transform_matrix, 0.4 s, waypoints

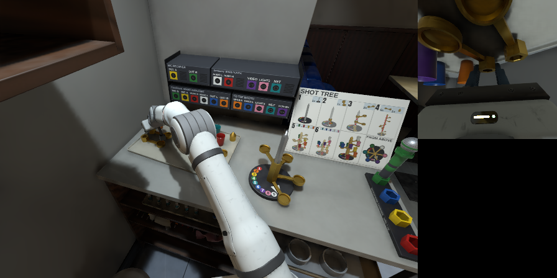R 836 353 40, 59 35 -73, -51 86 0, 33. Base. Head -6 39. Camera 9 141 621, 77 -8 -63, -11 -99 0
matrix: -0.629 -0.508 0.589 0.836 -0.371 0.862 0.347 0.353 -0.683 0.000 -0.730 0.040; gripper: 0.033
base: 0.000 0.000 0.000
head: -0.108 0.685

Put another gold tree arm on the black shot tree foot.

matrix: -0.679 -0.369 0.635 0.819 -0.269 0.929 0.253 0.319 -0.683 0.001 -0.730 0.116; gripper: 0.000
